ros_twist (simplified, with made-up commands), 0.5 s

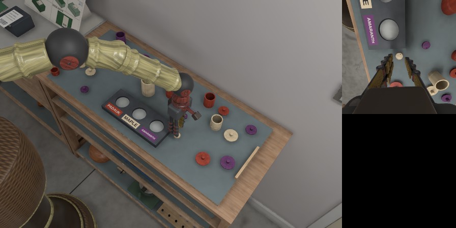R 426 -624 86, -1 1 -100, 92 -38 -1, 36. Base. Camera -273 -761 1232, 55 13 -83, 28 -96 3

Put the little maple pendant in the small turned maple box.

twist: {linear: {x: 0.007, y: -0.004, z: -0.017}, angular: {x: 0.00, y: 0.00, z: 0.04}}
gripper: {position: 0.036}
cmd_vel: {linear: {x: 0.000, y: 0.000}, angular: {z: 0.000}}
